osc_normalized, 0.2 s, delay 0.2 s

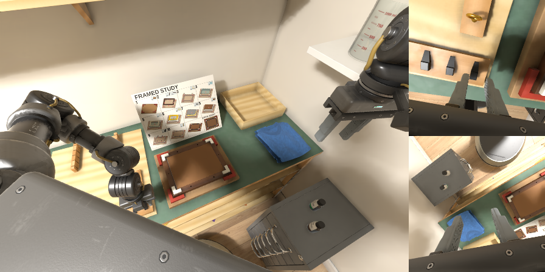R 450 -170 462, 0 0 -100, -42 91 0, 50. L 232 319 58, 1 -1 -100, 65 -76 2, 28. Base. Head 20 52. Camera 121 26 767, 58 21 -79, 34 -94 0

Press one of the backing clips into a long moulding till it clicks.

[0.000, 0.000, 0.000, 0.000, 0.000, 0.000, 0.08, 0.000, 0.000, 0.000, 0.000, 0.000, 0.000, 0.48, 0.000, 0.000, 0.000, 0.000, 0.000]
